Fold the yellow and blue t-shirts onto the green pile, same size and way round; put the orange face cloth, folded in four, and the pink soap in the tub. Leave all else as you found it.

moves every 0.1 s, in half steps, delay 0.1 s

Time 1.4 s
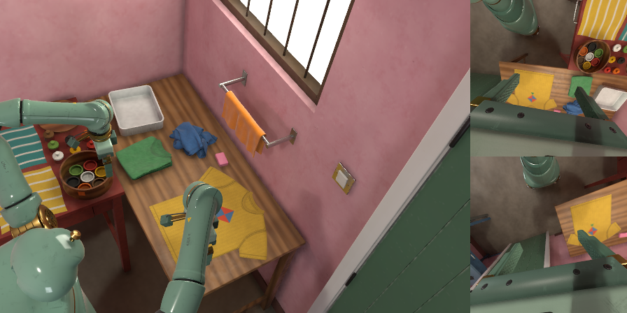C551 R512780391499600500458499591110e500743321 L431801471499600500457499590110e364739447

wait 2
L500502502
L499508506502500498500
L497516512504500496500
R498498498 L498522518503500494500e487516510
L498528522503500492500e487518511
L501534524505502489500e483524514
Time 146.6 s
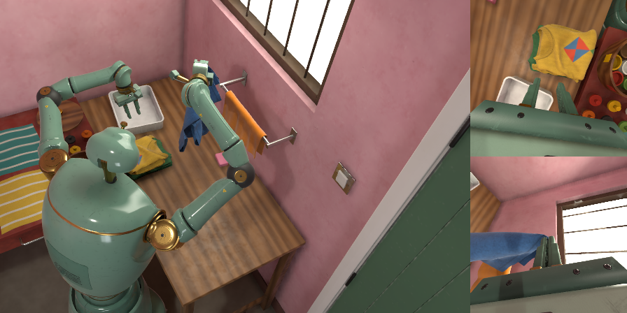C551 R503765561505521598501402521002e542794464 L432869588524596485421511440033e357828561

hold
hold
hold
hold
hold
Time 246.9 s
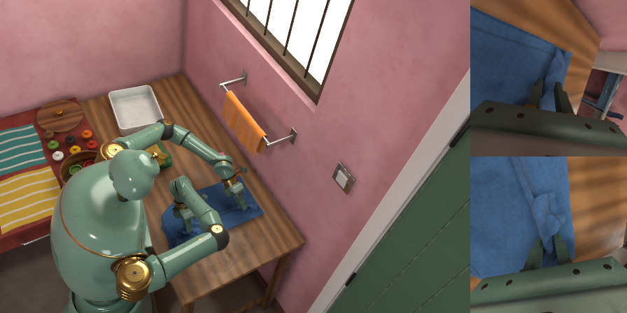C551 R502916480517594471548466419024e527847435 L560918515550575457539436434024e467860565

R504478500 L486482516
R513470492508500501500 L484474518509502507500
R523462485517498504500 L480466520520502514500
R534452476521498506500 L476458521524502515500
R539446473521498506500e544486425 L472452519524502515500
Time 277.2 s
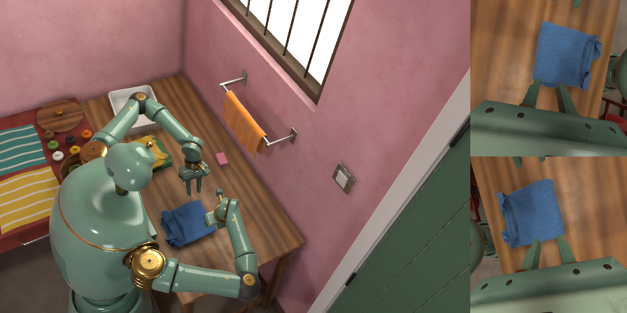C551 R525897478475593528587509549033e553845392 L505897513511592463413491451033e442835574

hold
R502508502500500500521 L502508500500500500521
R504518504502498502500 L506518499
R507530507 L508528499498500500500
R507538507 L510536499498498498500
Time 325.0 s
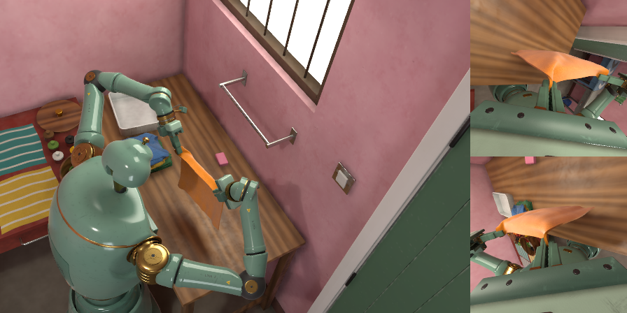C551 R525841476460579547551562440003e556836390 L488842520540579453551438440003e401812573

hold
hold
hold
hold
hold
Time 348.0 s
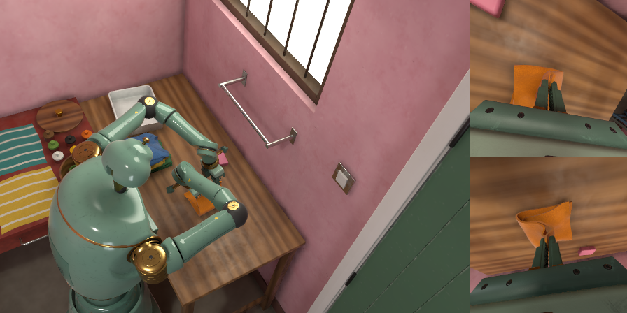C551 R509902517528592526439496579005e540833450 L527902532526596494560479423005e451830565

R479530525 L481530526496500496500
R482526518 L484526520
R485520512 L489518513498500498500
R492510505 L495508507
R496504500 L498502502
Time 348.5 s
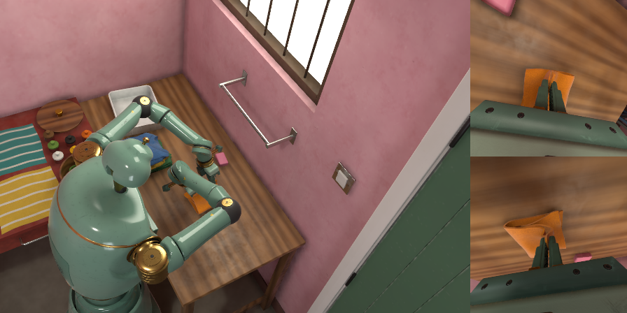C551 R505908522528592526439496579005e536837455 L524908537528596491559476423005e445835569

hold
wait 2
R496502500498498500500 L498502500
R494508501 L496506502500500498500
R490514503498500498500 L492512505
R489518505 L491516505498500498500
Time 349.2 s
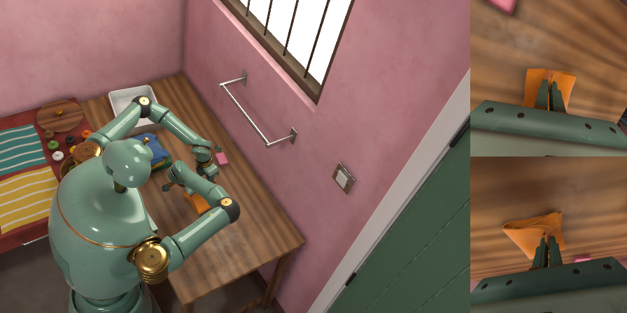C551 R505909522528592526439497579005e534838457 L523909537528596491559476423005e444836569

R487520508498500498500 L491518507498498496500
R489520507498500498500 L491518507
R489522505498500498500 L491520507
R491520505498500498500 L493520507
R492518503 L494516505
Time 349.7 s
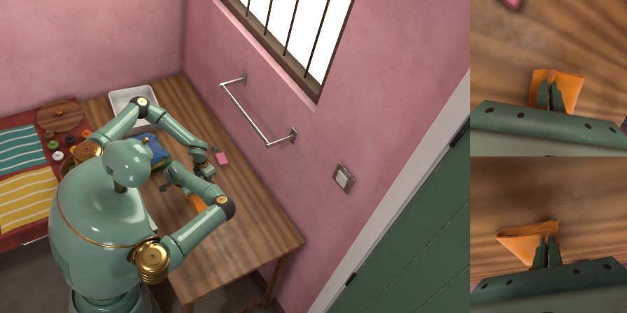C551 R502914525530592524439499579005e530841460 L520914539529595491559474424005e442839571

R496514502 L496512504
R498508500498498500500
R498504498
R498502498498500500500 L502502500
hold
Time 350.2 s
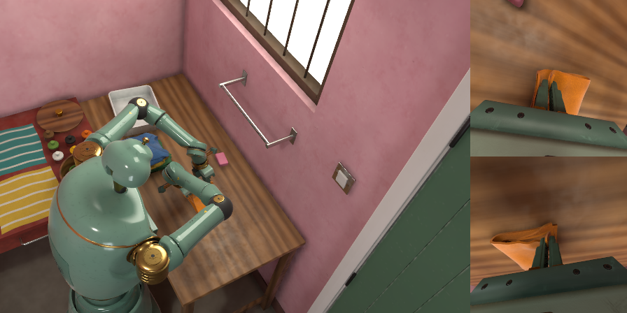C551 R501916525531592524438500579005e529842461 L519916540529595491559474424005e441840571

R500500500500500500500 L500500500500500500500
hold
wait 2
R500502498500500500520 L500500500500500500519
hold
hold
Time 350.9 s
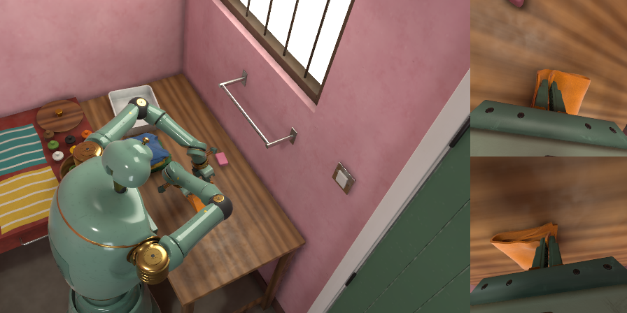C551 R501916525531592524439500579005e529842461 L519916540529595490559474424024e441840571

hold
L500498498
hold
hold
hold
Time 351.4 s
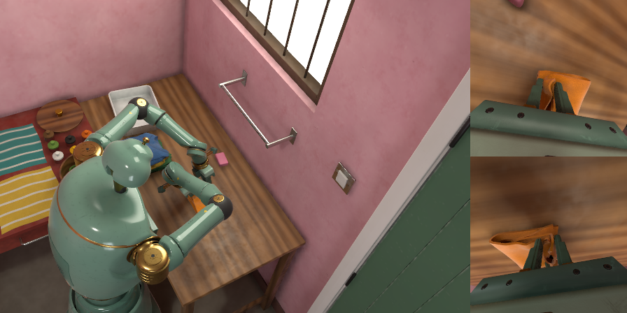C551 R501917525531592524439500579025e529842461 L520916540529595490559474424024e441840571

R500498498500500500497
R500498498500500500490
hold
R500500500500500500509
hold
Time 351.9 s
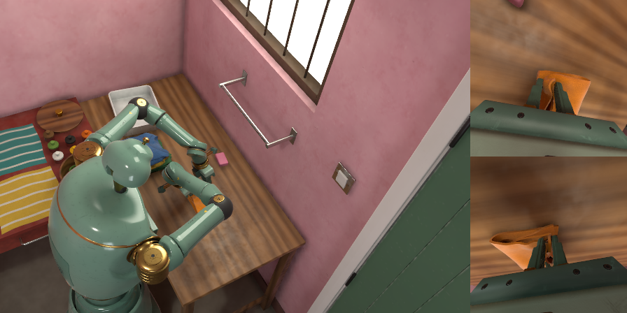C551 R501916525531592524439500579020e529842461 L520916540529595490559474424024e441840571

hold
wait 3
R496500502 L496502504
R491502507 L493504509500500498500
R485498514 L490498515
R484490518500502502500 L486490520500502500500
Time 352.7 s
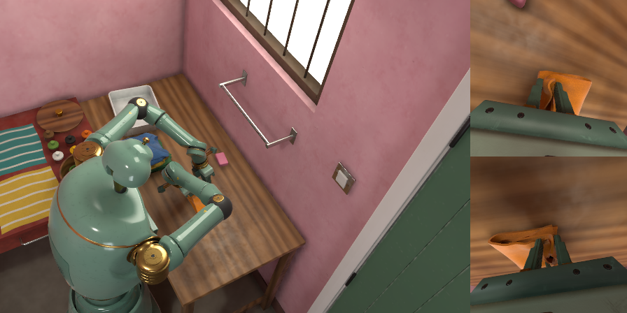C551 R500917526531592524439500579024e528842463 L519917541530595490559474424024e439840572

R486482516502502502500 L488482517
R489476509502500502500 L491478513
R494472503504500502500 L497472508502500502500
R496468498504500504500 L502468502
R499466492 L508464497504500502500
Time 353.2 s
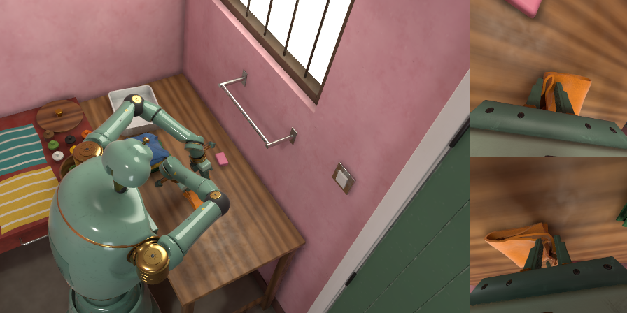C551 R497911529530592526439498579024e527839463 L517911545529595491559475423024e437836573

R501464490502500502500 L509466495
R499466488502500502500 L509464495504500504500
R501466488502500502500 L509466495
R501472490502500502500 L508470497502500502500
R501478492502500502500 L506478497502500502500
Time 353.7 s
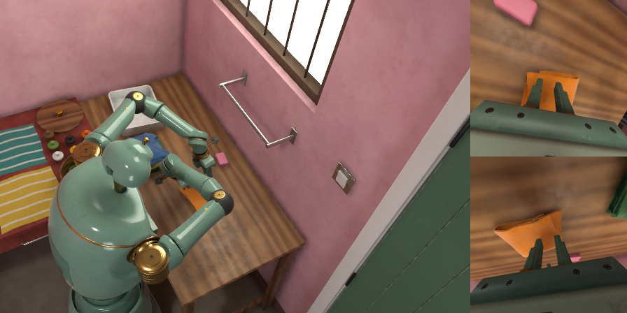C551 R498902527528592528439494579024e530833460 L519902544527596493559478422024e439831571

R500486496 L504486498
R500494498
hold
L498500500
hold
hold
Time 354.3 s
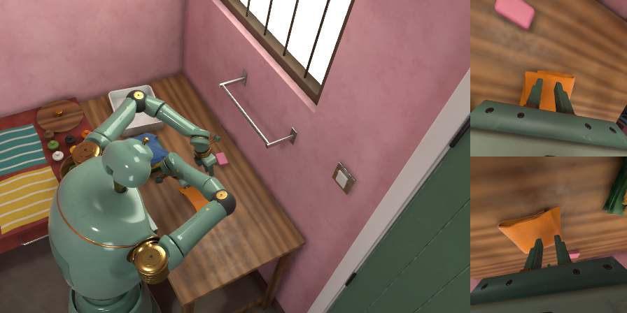C551 R498900526527592528439494579024e531832460 L520900544527596494559479422024e440830571

R489518507496500496519 L487518506502500502511
R480536516489500491500 L475536511502500504500
R476544521487500489500e450526540 L469544513505500506500
R478542519487500489500 L471542513505500506500
R478542517487500489500 L471542511505500506500
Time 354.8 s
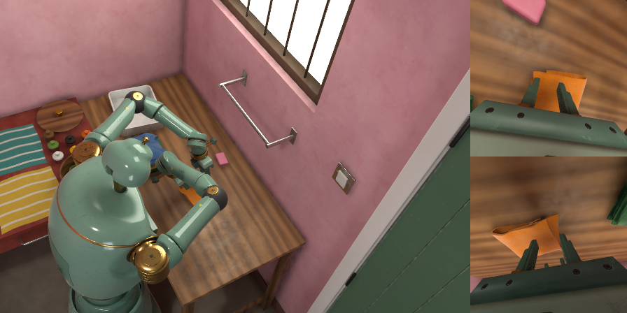C551 R494909530533592520439505579043e521837467 L514909546523597497560483422035e438833572

R478540519489500489500 L473538511502498504500
R485524512 L481524508502498502500
R494508503498498498500
hold
hold
